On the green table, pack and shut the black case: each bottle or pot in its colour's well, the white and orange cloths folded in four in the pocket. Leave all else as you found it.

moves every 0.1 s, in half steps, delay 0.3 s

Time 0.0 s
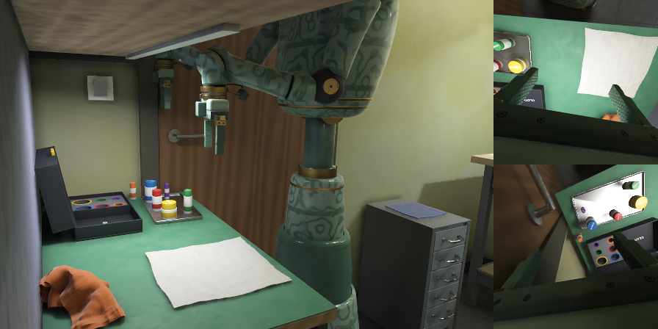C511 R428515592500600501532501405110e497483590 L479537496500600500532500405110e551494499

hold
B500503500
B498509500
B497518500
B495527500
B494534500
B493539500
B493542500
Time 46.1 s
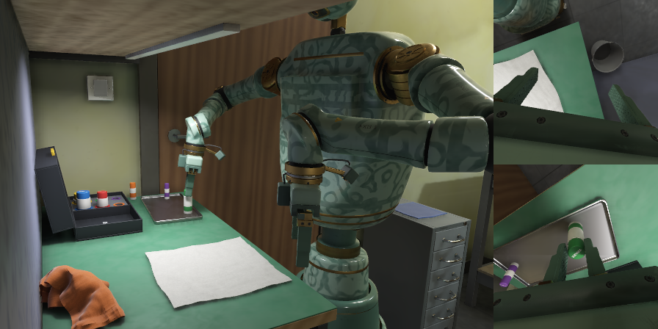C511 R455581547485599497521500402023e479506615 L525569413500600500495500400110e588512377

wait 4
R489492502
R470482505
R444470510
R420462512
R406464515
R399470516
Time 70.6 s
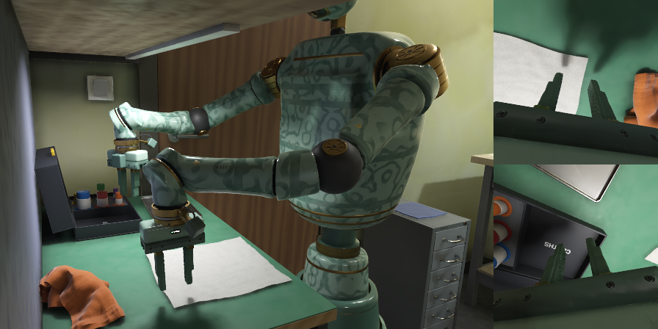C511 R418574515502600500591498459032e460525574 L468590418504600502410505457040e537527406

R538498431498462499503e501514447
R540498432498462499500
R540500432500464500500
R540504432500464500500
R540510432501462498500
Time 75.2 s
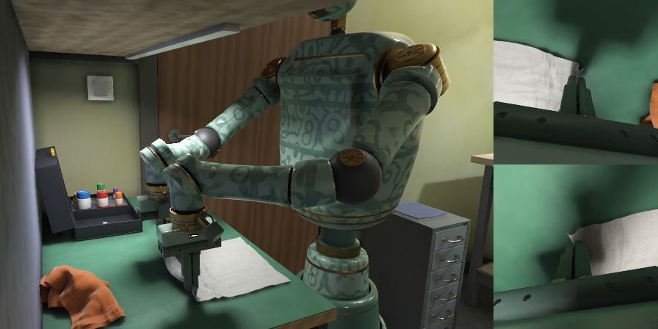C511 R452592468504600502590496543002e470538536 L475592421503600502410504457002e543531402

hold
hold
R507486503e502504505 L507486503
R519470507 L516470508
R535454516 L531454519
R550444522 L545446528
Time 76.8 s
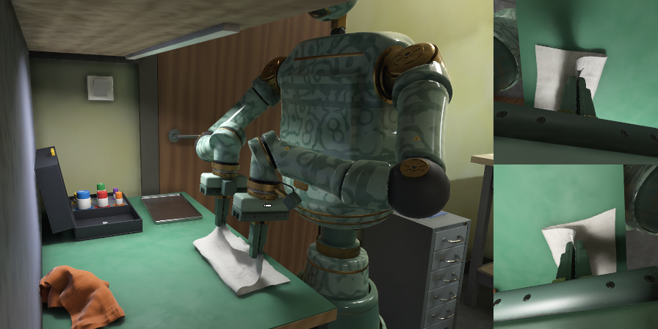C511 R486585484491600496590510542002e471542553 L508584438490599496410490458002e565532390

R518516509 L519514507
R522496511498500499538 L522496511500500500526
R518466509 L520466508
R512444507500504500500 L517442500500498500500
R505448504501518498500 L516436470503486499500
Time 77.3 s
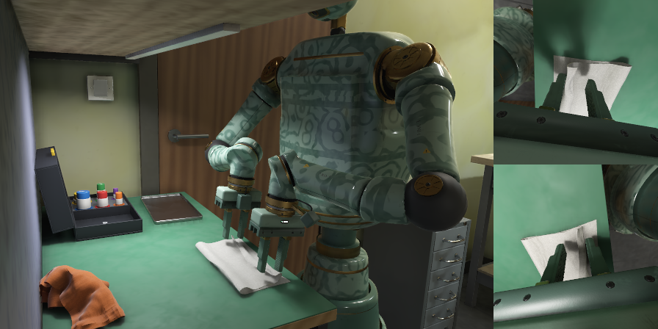C511 R493593488488599494590513542040e479549558 L515593441487599494410486458040e573538392

R499462502500530496500 L518444438504474495500
R496478500500536496500 L519458419505466493500
R492492499500536496500 L519470413504464495500
R492498499500536496500 L518476410504464495500
R491498501500538496500e497498501 L518478410507462494500
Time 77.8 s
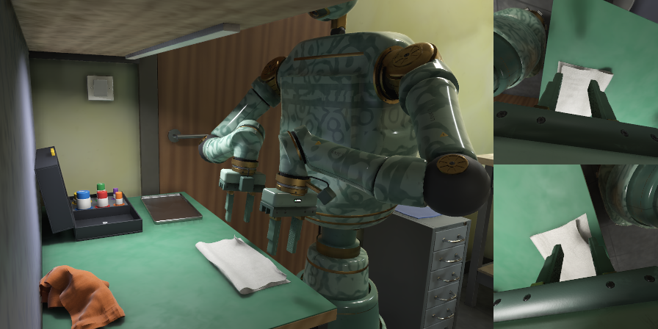C511 R495581489489599495595512527040e474545556 L520579433490599495417489446040e576529386

R491500501498538495500 L518478410507462494500
R494502500498536495500 L520478411504464495500
R492500499500536496500 L518478415504466495500
R492500499500538496500 L516480420504468495500
R491500501498538495500 L513486440501476496500
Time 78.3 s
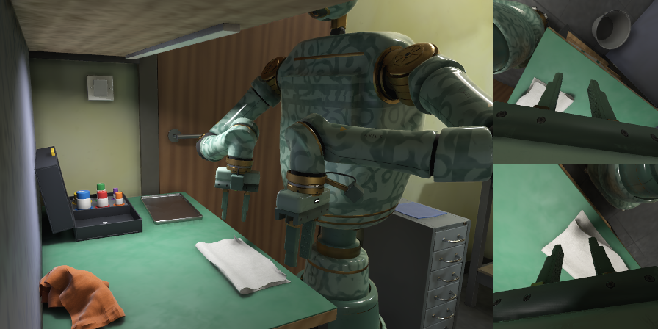C511 R493581489492600497599508492040e472543556 L525572408496600498440496420040e591515378

R491500501498536495500 L509490461501484498500
R492500499498536495500e500502504 L505494483501492498500
R492500499499536497500e503504503
R492500499500536496500
R492500499498536495500
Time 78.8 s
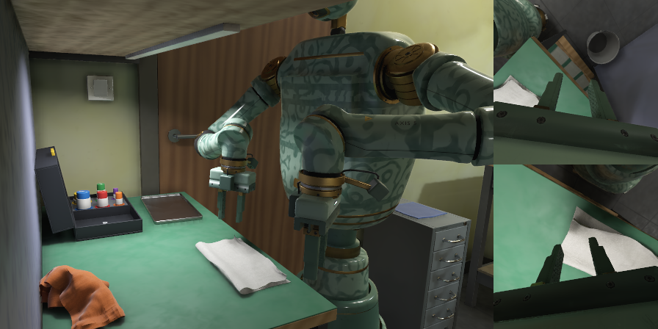C511 R490581488496600498591503458040e470542556 L529568392500600500461500408040e599507376

R494500500498536495500
R494500500498538495500
R492502499500538496500
R490504498499536497500
R492510499497534497500e510510508
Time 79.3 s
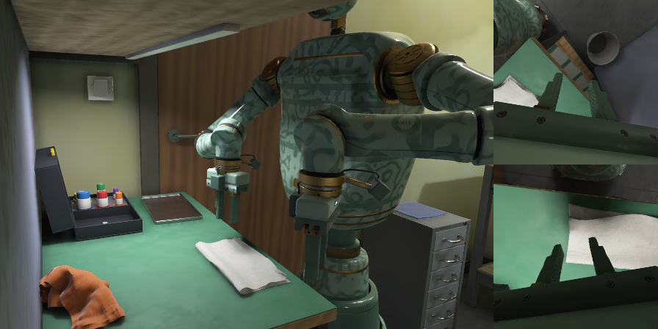C511 R488582488499600497571498429040e470541557 L529568392500600500461500408040e599507376

R494518500498530495500e515516510
R496528500499520497500
R497532501500510500500
R500520500
hold
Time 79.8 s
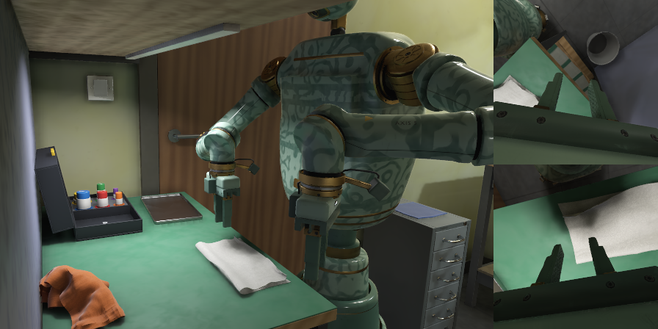C511 R486585488502600496545495411040e471543559 L529568392500600500461500408040e599507376

hold
hold
R501512496
R501526492
R503532493
R502532494
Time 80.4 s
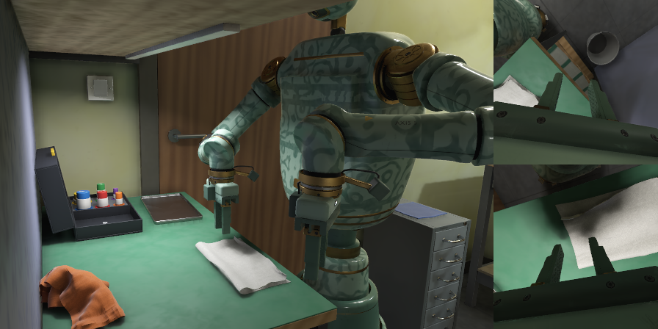C511 R486589488502600496542495410040e473545560 L529568392500600500461500408040e599507376

R501528496
R500522500
hold
R500506500 L500500500
hold
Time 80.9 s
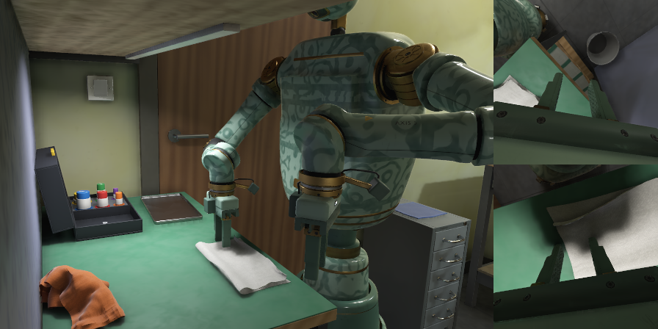C511 R486597486502600496542495410040e477548560 L529568392500600500461500408040e599507376

hold
R501506496498500499491
R503506493498500499482
R506504490
R506504491498500499490
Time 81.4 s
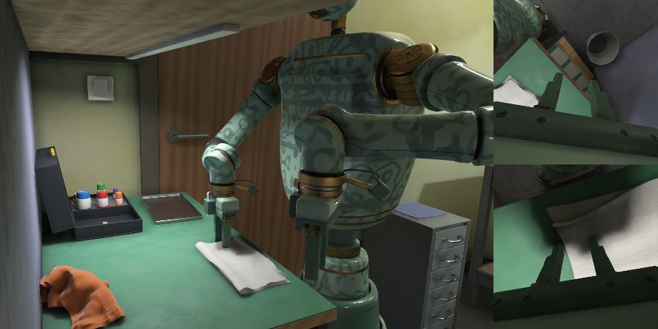C511 R486597486502600496542496410040e477548559 L529568392500600500461500408040e599507376

R506504490
R506506491500500500494
R506506490
R506506490
R506506490
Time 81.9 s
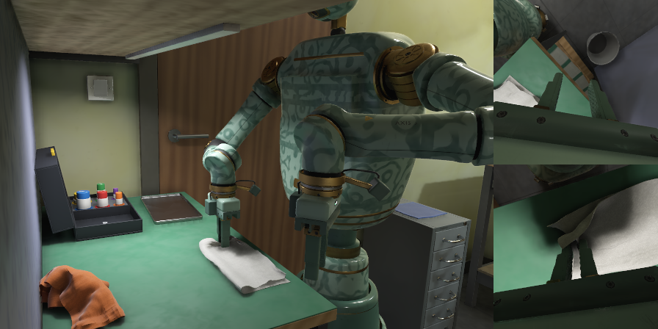C511 R487597484502600495543495410006e478549558 L529568392500600500461500408040e599507376

hold
R507506494
R507504492
R507504492
R507502494
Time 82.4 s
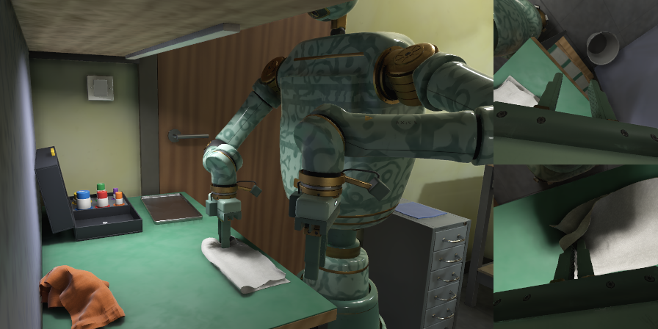C511 R487597482501600496543496410006e478549556 L529568392500600500461500408040e599507376

R505494493
R505482493500500500490
R505468493
R505460493e490490487
R504464495
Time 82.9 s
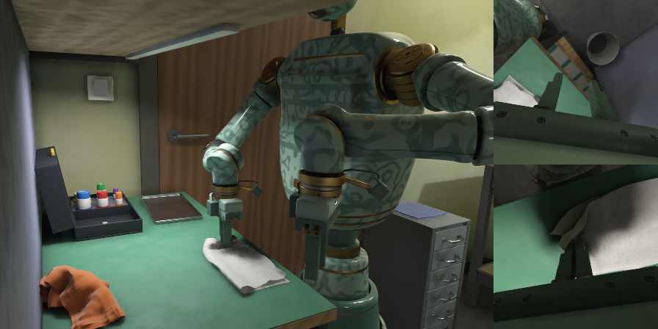C511 R488596481502600496543495410003e478549554 L529568392500600500461500408040e599507376

R501474496
R501488498
hold
hold
hold
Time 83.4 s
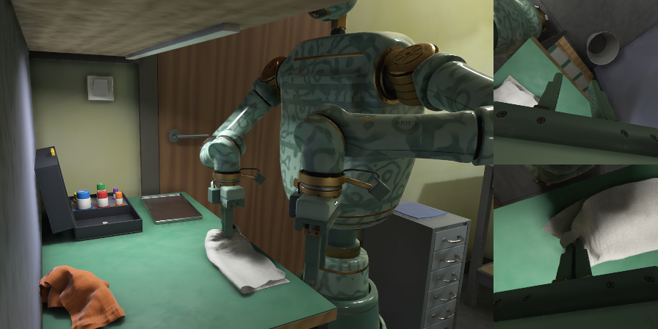C511 R489588479501600496543495410002e475546551 L529568392500600500461500408040e599507376

R506484491
R510468480
R516450463
R525442447501500498500
R532452429e498470413
R539468417e516480405
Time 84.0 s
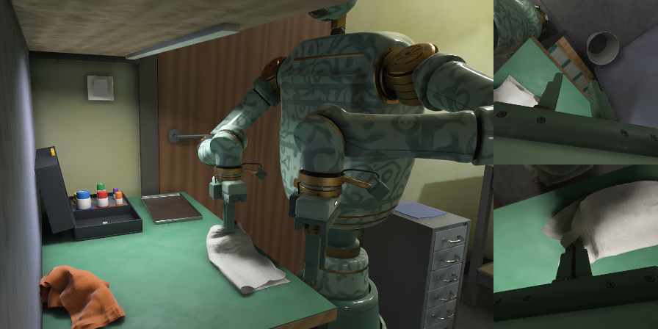C511 R490583476501600496543495410002e473544548 L529568392500600500461500408040e599507376

R541492411502500501500e536492409
R541516413501500503500e553502415
R538538418501500503500e564510429
R534552430501500503500e568514443
R526558446
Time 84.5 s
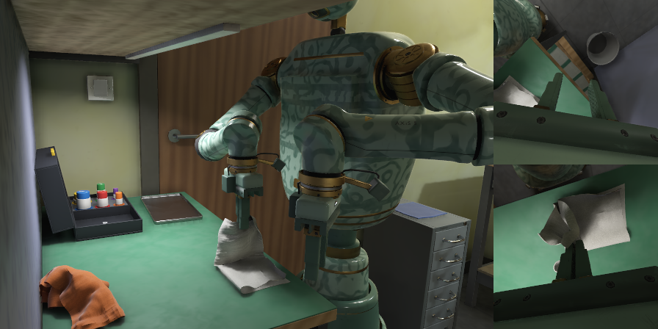C511 R500575455502600498542497410002e475538525 L529568392500600500461500408040e599507376

R518560460499500502500
R510552474
R507538483498500499518
R506522485
R510502480498500499510
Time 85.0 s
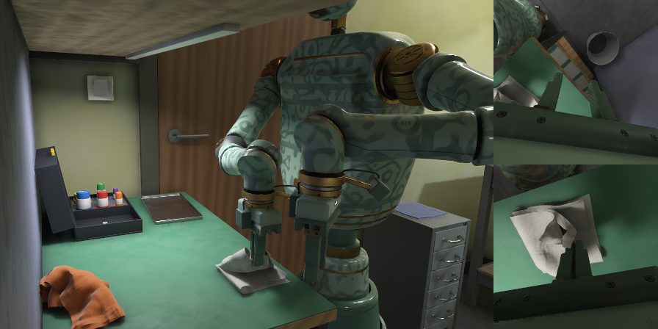C511 R507590439500600500542500409002e491540510 L529568392500600500461500408040e599507376

R510478480
R508456486499500502504
R495444513
R481442544498500499506
R467460573497500497500
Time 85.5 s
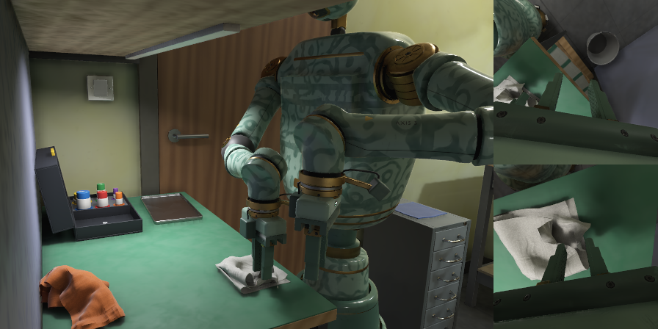C511 R510590434501600499542499409034e495539505 L529568392500600500461500408040e599507376

R461486590497500497504
R462508586496500499500
R467522573498500499500
R481532544
R493534519e512522524
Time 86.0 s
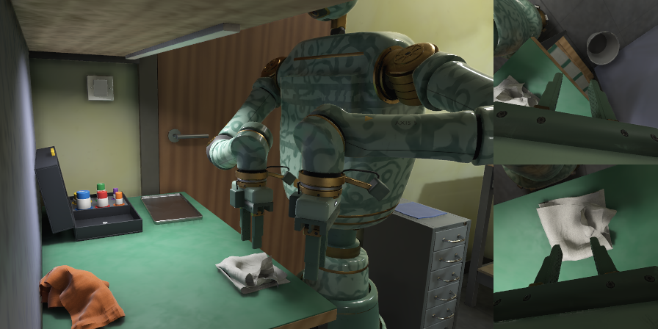C511 R502580449501600496543496410044e484540517 L529568392500600500461501408040e599507376

R499522504
hold
hold
R501500503
R502502501
